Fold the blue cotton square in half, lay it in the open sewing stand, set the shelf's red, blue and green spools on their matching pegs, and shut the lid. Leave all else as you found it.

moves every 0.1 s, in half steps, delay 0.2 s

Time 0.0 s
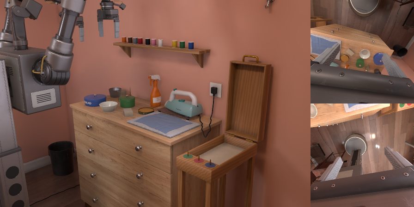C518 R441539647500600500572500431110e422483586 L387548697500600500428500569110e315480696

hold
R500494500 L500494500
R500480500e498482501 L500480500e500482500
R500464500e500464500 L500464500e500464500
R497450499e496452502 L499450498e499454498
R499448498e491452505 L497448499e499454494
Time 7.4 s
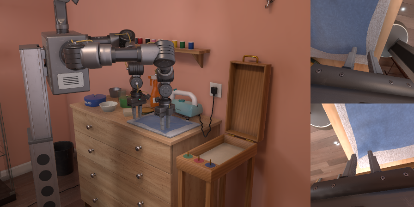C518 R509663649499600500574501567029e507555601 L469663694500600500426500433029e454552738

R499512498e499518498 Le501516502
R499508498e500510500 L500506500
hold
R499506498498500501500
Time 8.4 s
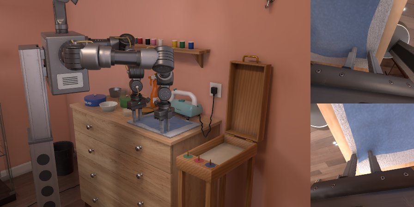C518 R509667649501600500575499567029e507561600 L469667694500600500425500433029e454558739

R498506496499500503490 L499506498501500502490
R498508496498500501491 L499506498498500501490
R498508496498500501495 L500506500498500501495
R498508496498500501495 L500506500498500501495
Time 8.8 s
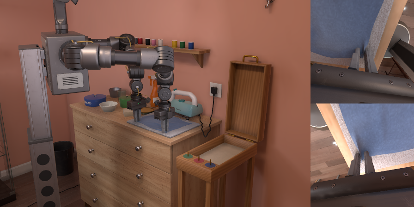C518 R509667650501600500575499567010e507561600 L469667694500600501425500433010e454558738

R498508496499500503495
hold
hold
hold
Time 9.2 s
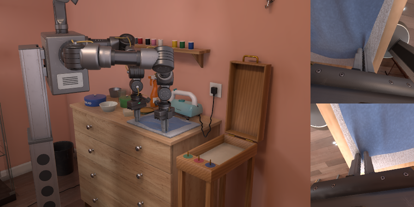C518 R509667650501600500574499567007e507561600 L469667694500600500425500433003e454558739

hold
hold
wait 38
R504488503 L502486504
R508468507500500500500 L508466507500500500500
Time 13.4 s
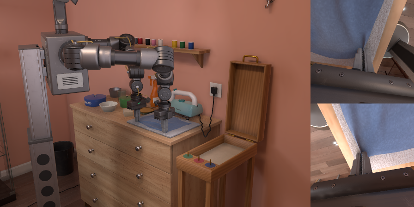C518 R509667649500600500575500567003e507561600 L469667694500600500425500433003e454558739

R524442523 L525442521502500499500
R538430536501500497500 L538430536502500499500
R554434555503500496500 L554436555503500496500
R566454564 L566454564503500496500
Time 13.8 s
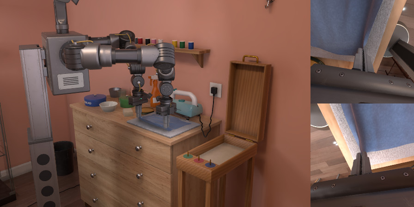C518 R512659652501600500575499567002e507557601 L472659697500600501425500434002e454553741

R575478571504500498500 L575478568503500496500
R577498572503500496500e485504583 L579496571503500496500
R574522567503500496500 L574520569504500495500
R568538563504500495500 L568538563
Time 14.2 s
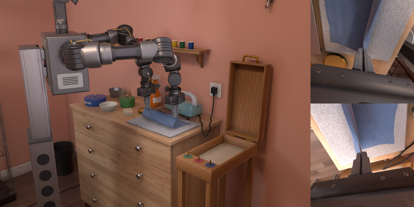C518 R526651665502600502575497567002e506552611 L486651710503600502425503433002e451545746

R552554549 L552554549504500498500e508560494
R536560533 L536560533
R518554517501500497500 L517554516501500497500
R508540507501500497525 L507538505501500497525
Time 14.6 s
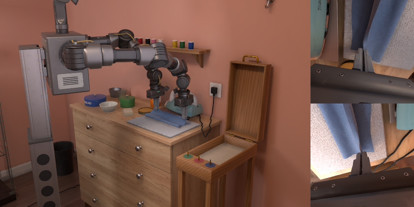C518 R538659677504600504575495566002e500560629 L499659722504600504426506433002e452552745

R501522502 L500520500
hold
hold
hold
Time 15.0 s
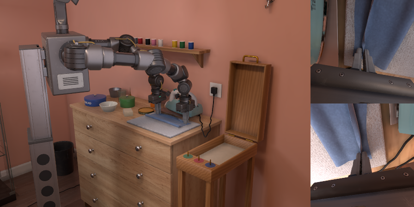C518 R540666679504600504575494566009e497569636 L500666723505600504426506434013e452560744

hold
R503500501501500497500 L503500501502500499500
R516500512505500493500 L517498514506500494500
R529498525511500487500 L530496527511500487500e499512503
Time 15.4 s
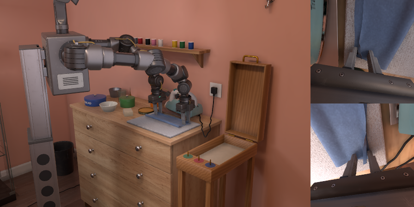C518 R540666679505600504575493566027e497569636 L500666723505600504426507434027e452560744

R536488533513500486500 L536488533512500484500
R531472529511500487500 L529474530511498487500
R511446512 L513446511
R489428488498500501500 L488428486500500500500
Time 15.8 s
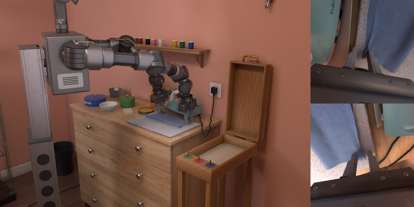C518 R546664684513599511574483566027e496569636 L506664728513599511427517434027e452561744

R459434458493500508500 L457436457491502509500
R434456436488500516500 L432456437488500516500
R424470427486500517500 L424470430486500517500
R429474431486500517500 L429474431486500517500
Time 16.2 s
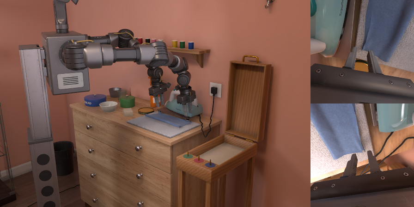C518 R541652680511599510574485566027e501559629 L501652724511599510426514434027e451551747

R443480444487500514500 L444480446489500513500
R459486461491500512500 L460486463491500509500
R476492481 L479494482
L492498493497500504500
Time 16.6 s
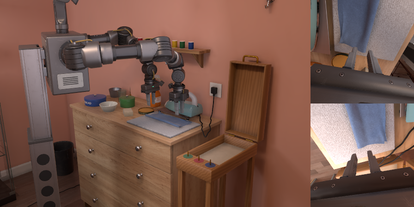C518 R530648668503600502575497567027e504552617 L490647712502600502426503433027e450547749

hold
hold
hold
R497522506 L496522509
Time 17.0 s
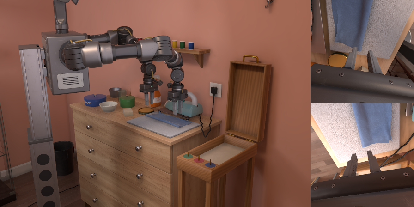C518 R527647666500600500575500567027e505551615 L487646710500600500426500433027e450547749

R496546514500498500500 L493548517500498500500
R496570518 L492570523
R497578520500498500500 L492578523500498500500
R498568513500498500500 L494566514
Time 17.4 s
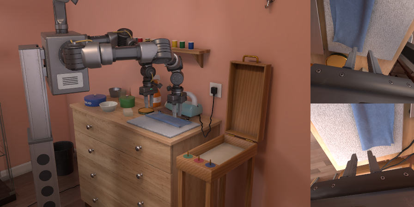C518 R526653667500600500574500567027e504554617 L486653712500600500426500433027e450550750

R498548505 L496548505
R499532498 L497532499
R499524498 L499524498
L500512500
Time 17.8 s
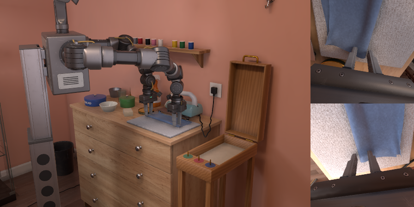C518 R526665670499600500573501568027e503564622 L485665715499600500427500432027e450560751

L500506500
R500508500
R500508500498500501473 L500506500500500500473
hold
